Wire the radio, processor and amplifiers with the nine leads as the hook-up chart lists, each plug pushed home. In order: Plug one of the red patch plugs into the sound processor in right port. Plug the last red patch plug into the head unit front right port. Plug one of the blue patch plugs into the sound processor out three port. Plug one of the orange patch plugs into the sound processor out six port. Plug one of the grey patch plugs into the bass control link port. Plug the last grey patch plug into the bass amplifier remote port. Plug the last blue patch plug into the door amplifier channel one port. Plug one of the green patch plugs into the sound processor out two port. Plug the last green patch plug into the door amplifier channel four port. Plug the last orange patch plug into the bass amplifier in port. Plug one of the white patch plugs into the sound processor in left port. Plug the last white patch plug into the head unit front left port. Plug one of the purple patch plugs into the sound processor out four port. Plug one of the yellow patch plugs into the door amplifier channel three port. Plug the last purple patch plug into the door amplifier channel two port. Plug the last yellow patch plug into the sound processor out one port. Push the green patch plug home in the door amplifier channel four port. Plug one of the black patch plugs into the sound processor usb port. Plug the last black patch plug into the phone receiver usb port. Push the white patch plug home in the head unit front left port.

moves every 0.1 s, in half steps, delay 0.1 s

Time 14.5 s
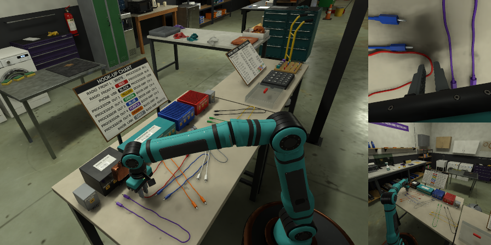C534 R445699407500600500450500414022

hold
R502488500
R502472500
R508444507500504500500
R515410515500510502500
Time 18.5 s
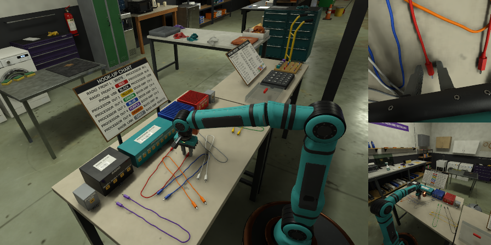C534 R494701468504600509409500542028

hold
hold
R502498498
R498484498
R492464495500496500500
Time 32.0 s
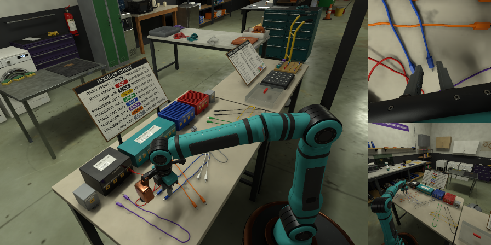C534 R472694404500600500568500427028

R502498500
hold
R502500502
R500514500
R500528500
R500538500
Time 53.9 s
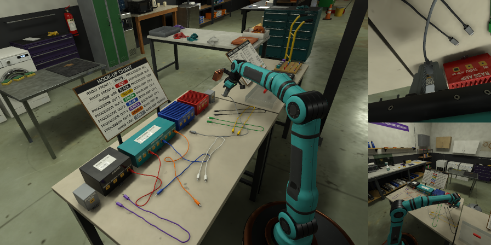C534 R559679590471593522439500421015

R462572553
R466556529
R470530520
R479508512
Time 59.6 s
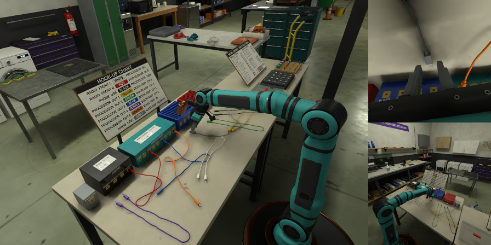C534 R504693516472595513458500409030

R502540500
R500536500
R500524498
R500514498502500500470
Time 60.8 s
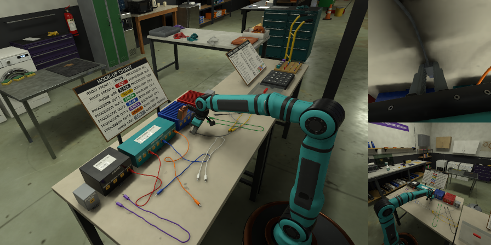C534 R504701517472595513457500410015

R504482498
R506460500
R512422501
R516390503
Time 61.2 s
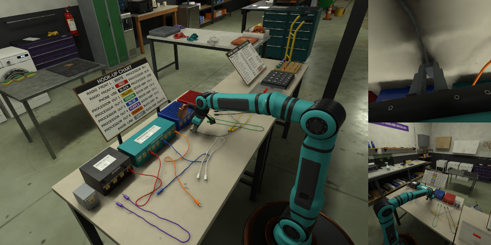C534 R505697517472595513457500410015

R522362506
R525354508
R537354513
R555360518500502500500
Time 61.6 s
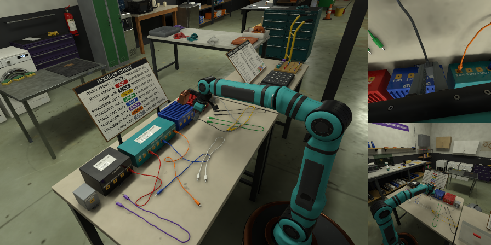C534 R508674518472595513457500410015

R580378526500504500500
R602396536
R617420547500506500500
R624438558500506500500
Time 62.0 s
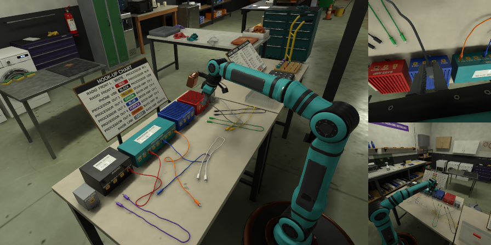C534 R523653524472595514456500410015

R623464574500508498500
R618490587500508498500
R602520604
R589544613500506498500
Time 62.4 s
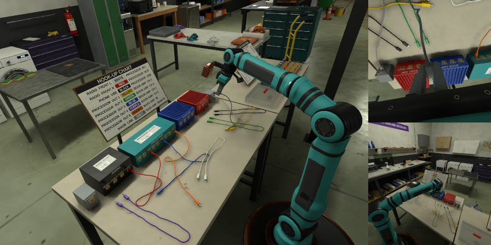C534 R544647537472595514452499412015

R569564618500506498500
R551576620500508498500
R517580620502508498500
R483584615502510498500
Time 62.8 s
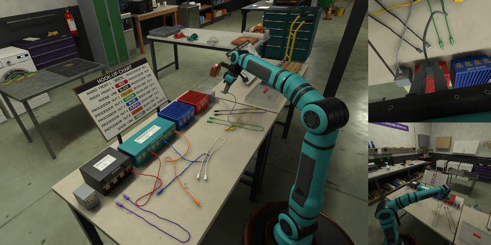C534 R555658558473595515448499414015

R448584600502508500500
R427586583502508500500
R429590561502506500500
R440596544
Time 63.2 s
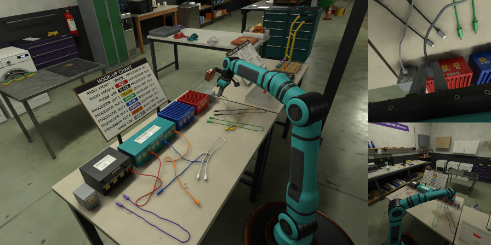C534 R547673576475595517444500417015

R456598529
R464592521
R471564518
R473532518
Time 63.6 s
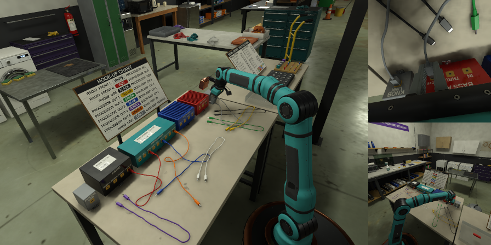C534 R539690582475595517443500418015

R481508511
hold
hold
hold
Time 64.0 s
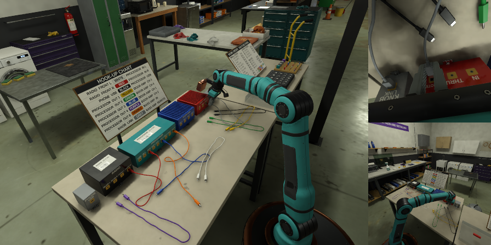C534 R535693584475595517443500418015

R498496500
R494496504498500498500
R492496505
R487496507
R481496511
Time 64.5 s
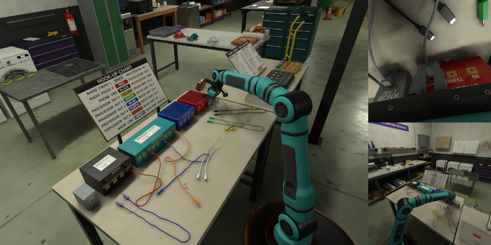C534 R534693585476596517443500418015

R475496516
R477496516
hold
hold
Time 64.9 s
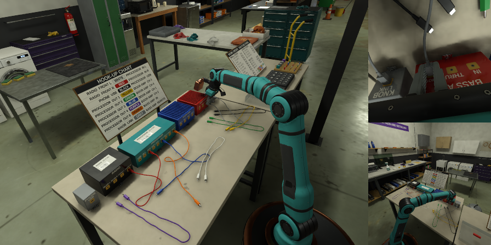C534 R531693587477596516443500418015

R494498504
R498498500
R502498498
R504498496
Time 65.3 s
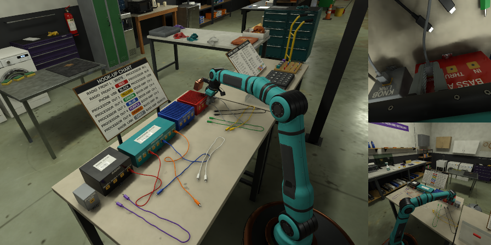C534 R531693587477596516443500418015

hold
hold
R502496496500500500515
hold
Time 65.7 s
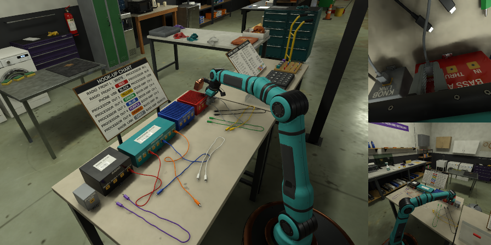C534 R531693587476596517443500418015

hold
hold
R502494498
R504482496
R513466493500498500500
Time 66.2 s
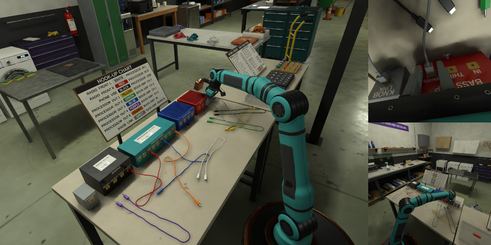C534 R532692586476596517443500418030

R537446489498482496500
R569436485496462494496
R606450484495438488500
R630474484495420486495
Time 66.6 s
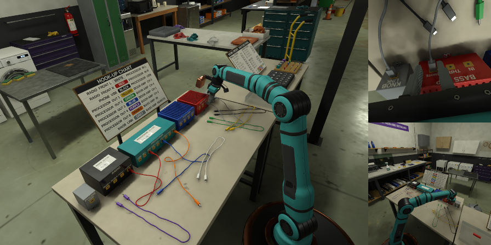C534 R537685585476596514451500413029

R644492485495408482500
R647498487497404482497
R649498490500404480500
R649498490504406480497
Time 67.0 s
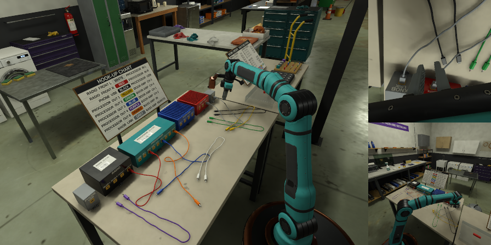C534 R561682583482598501501501400021

R649500492506406480500
R645506493510408481500
R625528496509420485500
R597550495507438489500
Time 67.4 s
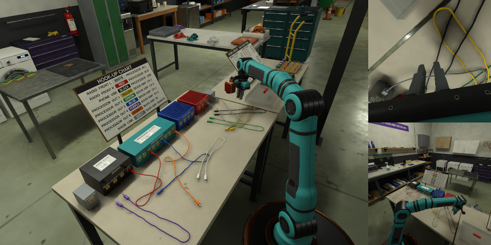C534 R587683582494600497556501417018

R556560496505464492500
R526552498
R506528496
hold
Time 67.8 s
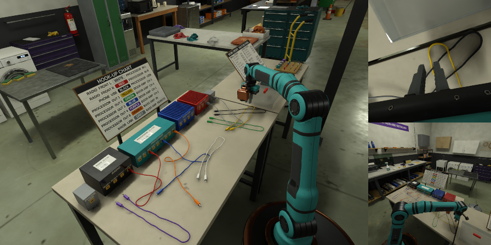C534 R599692582499600500577501436018

R500500498
R502498498
hold
R502500498
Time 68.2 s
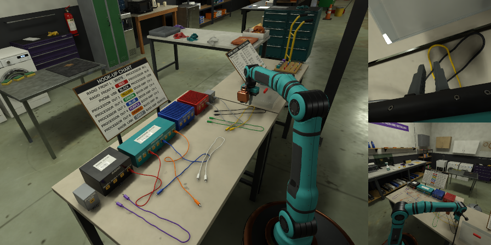C534 R599694582500600500577500436018

R500514498
R498528498
R498538498
R500536498
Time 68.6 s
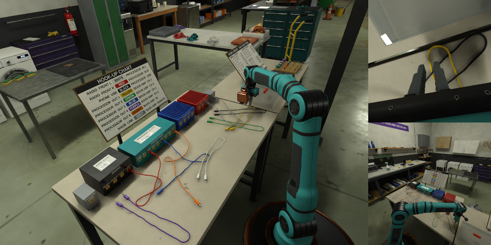C534 R599696582500600500577500436018

R502524496
R502514496500500500483
hold
hold
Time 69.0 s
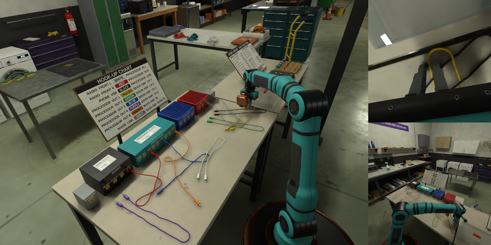C534 R599701581500600500577500436005

hold
R500498498
R498486494
R493466485
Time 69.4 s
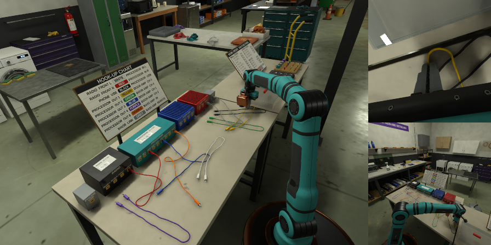C534 R599701581500600500577500436003

R486430471
R477398454
R469378437
R462376427
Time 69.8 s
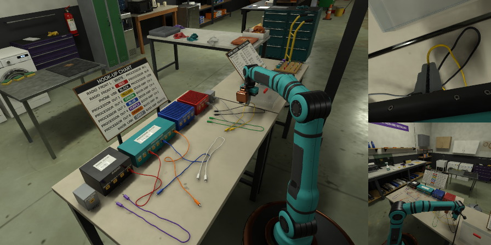C534 R596689576500600500577500436003

R456378416
R455382414
R462378425
R472372444
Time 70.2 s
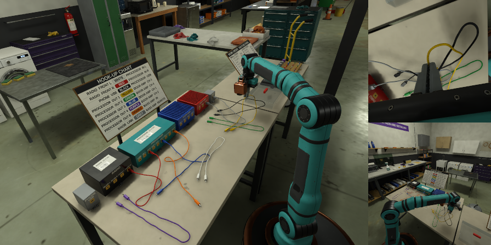C534 R588668562500600501577500436003

R485366467
R491362481
R497362492
R500362498502500500500
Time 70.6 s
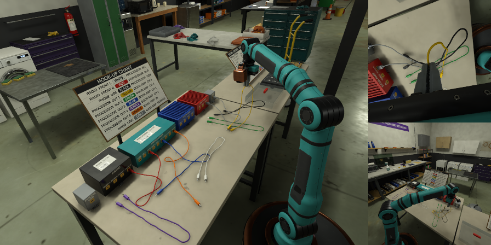C534 R585644556500600500577500436003

R502362502512500503500
R502360504524500506500
R500360506531500508500
R500358506535500509500
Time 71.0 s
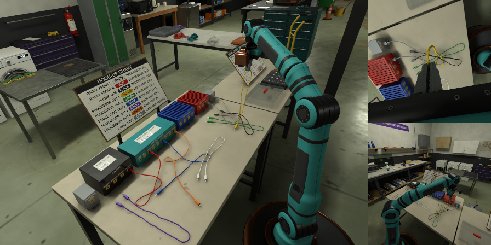C534 R585620557498600508577507436003

R499360508535500511500
R499360508535500511500
R499360508535500511500
R499358508535500509500
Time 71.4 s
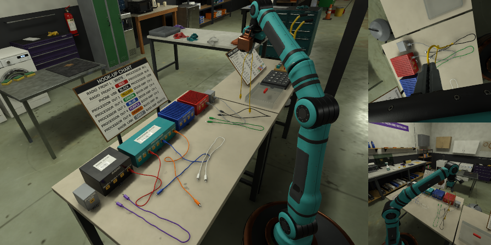C534 R585595558492595529576525440003

R499360508537500509500
R499368508537500509500
R499394508535500509500
R500422506531500508500
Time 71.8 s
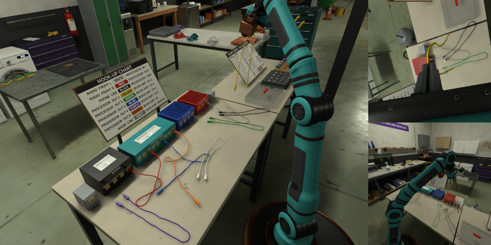C534 R584571560487587548574541447003

R502456504522500506500
hold
hold
hold
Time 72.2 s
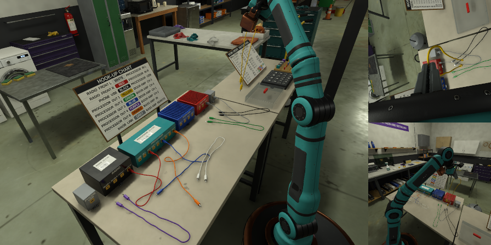C534 R584564560484580558573549452003

hold
hold
hold
hold
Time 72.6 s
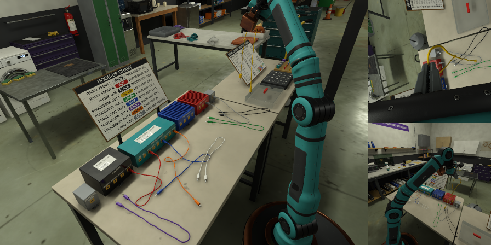C534 R584564561484580558573549452003

hold
hold
hold
R499498486496502502500
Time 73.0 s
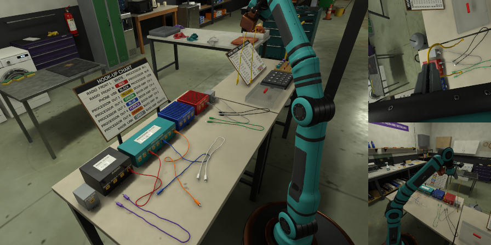C534 R584564561484580558573549452003

R494500475490504503500
R485504457483508507500
R478506444479512508500
R473506432479518510500
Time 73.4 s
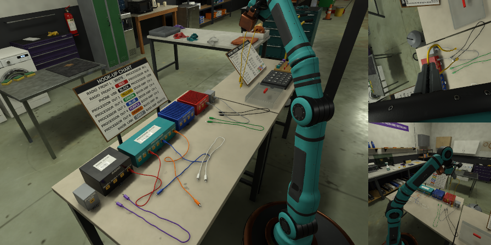C534 R582565557484583553570547447003

R470504423479520510500
R464506415479522512500
R459508405477524514500
R451510388475530518500
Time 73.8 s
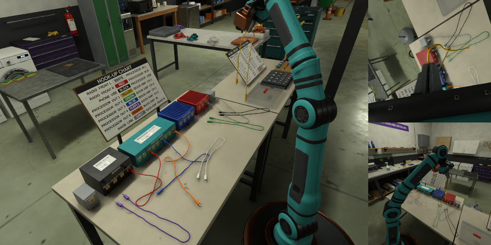C534 R576566543485588544559544432003

R444512373474536520500
R436512363478540522500
R435512357482542525500
R433510354484542527500
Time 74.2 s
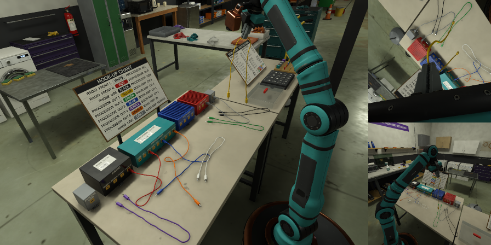C534 R566569521483592535537539416003

R433512354482542529500
R433512356476542524500
R433514354472542520500
R433512354470542520500
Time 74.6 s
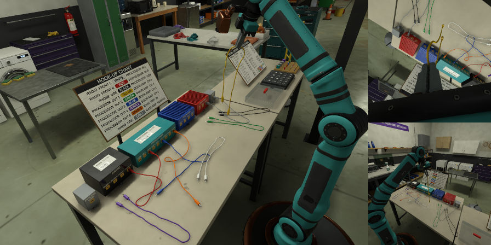C534 R554571496477593530507532405003

R433514356472542520500
R433512356474542522500
R433516358474542520500
R438528365473542514500
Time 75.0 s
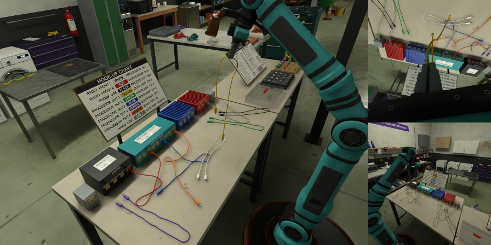C534 R541574471474594521478516404003

R448540376471538506500
R458554396474534498500
R467560413476530494500
R474562428481526492500
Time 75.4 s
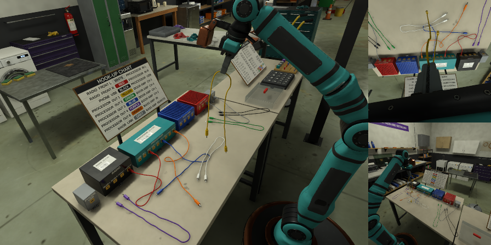C534 R532582450475596513456501410003

R479564436483524491500
R488572453487520489500
R500580472489518487500
R520580504491512485500
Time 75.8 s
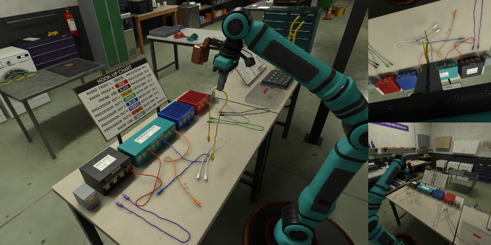C534 R528595439483598506443495418003

R538574531493508485500
R548568552495502486500
R553566560497502486500
R559566567497500484500
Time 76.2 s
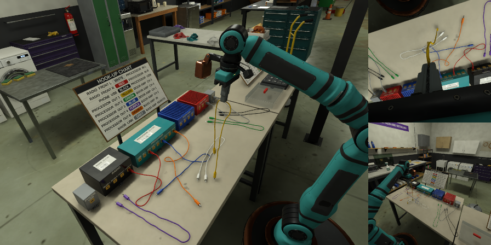C534 R535608444492600502439497421003

R563566573497500486500
R570560584497500490500
R575552592
R579548598
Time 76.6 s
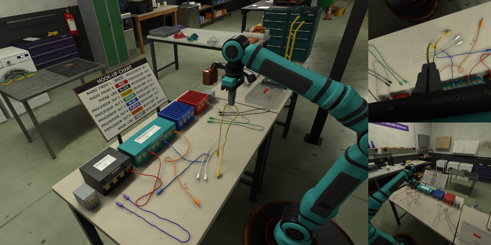C534 R546620458499600499439499421003

R579550598
R577558596
R575566594
R569574590
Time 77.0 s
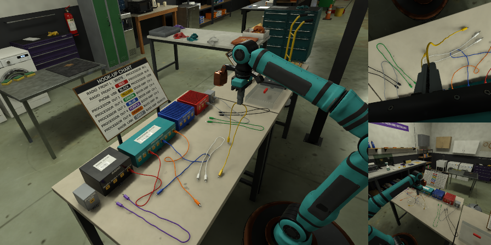C534 R559630475499600499439499421003

R566582585
R562588579
R560594575
R555598568
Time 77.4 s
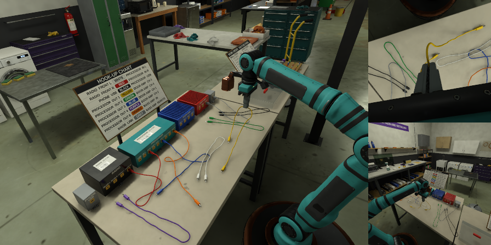C534 R570645490499600499439499421003

R551600564
R544604556
R540606551
R535608543
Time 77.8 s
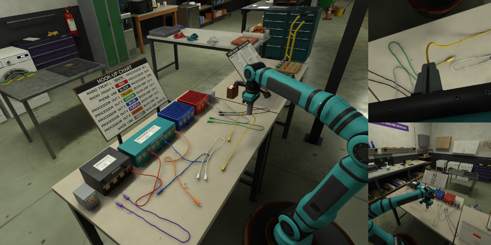C534 R579663501499600499439499421003

R531606539
R526598532
R522588528
R517574519
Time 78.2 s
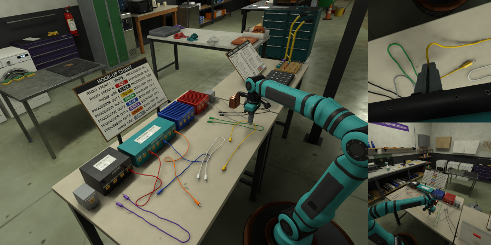C534 R584682508500600499439499421003

R513562513
R511552509
R509550509
R508540507
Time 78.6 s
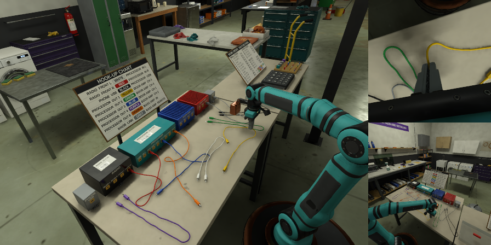C534 R586694511500600500439500421003

R506530504
R504516500
hold
hold
